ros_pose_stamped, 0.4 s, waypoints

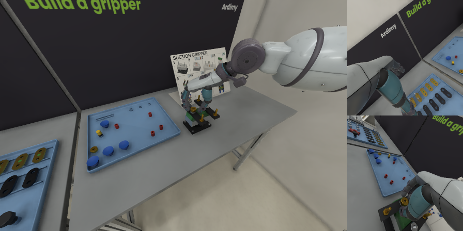R 604 -213 128, 4 3 -100, 62 79 4, 31, tips 21 32 153, 33 83 155, 9 83 154. L 505 547 357, 0 0 -100, -100 0 0, 119, tips 21 14 152, 30 -130 154, 6 -130 154. Base. Head -15 42. Camera 238 -21 441, 72 -19 -67, -26 -97 0
right_pose: {position: {x: 0.6045, y: -0.2134, z: 0.1281}, orientation: {x: 0.326, y: 0.945, z: 0.019, w: 0.014}}
right_gripper: {position: 0.0307}
right_thumb: {thumb_x: 0.0209, thumb_y: 0.0322, thumb_z: 0.1530}
right_index: {index_x: 0.0333, index_y: 0.0834, index_z: 0.1547}
right_middle: {middle_x: 0.0087, middle_y: 0.0832, middle_z: 0.1544}
left_pose: {position: {x: 0.5052, y: 0.5473, z: 0.3571}, orientation: {x: -0.707, y: 0.707, z: -0.001, w: 0.001}}
left_gripper: {position: 0.1190}
left_thumb: {thumb_x: 0.0214, thumb_y: 0.0135, thumb_z: 0.1519}
left_index: {index_x: 0.0299, index_y: -0.1296, index_z: 0.1536}
left_middle: {middle_x: 0.0057, middle_y: -0.1301, middle_z: 0.1545}
base: {forward: 0.0000, left: 0.0000, turn_left: 0.000}
head: {pan: -0.260, tilt: 0.728}

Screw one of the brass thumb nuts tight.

right_pose: {position: {x: 0.6061, y: -0.2133, z: 0.1272}, orientation: {x: 0.068, y: 0.997, z: 0.023, w: 0.005}}
right_gripper: {position: 0.0302}
right_thumb: {thumb_x: 0.0211, thumb_y: 0.0319, thumb_z: 0.1527}
right_index: {index_x: 0.0333, index_y: 0.0835, index_z: 0.1546}
right_middle: {middle_x: 0.0087, middle_y: 0.0828, middle_z: 0.1541}
left_pose: {position: {x: 0.5055, y: 0.5472, z: 0.3569}, orientation: {x: -0.707, y: 0.707, z: 0.000, w: 0.000}}
base: {forward: 0.0001, left: 0.0001, turn_left: 0.000}
head: {pan: -0.258, tilt: 0.727}
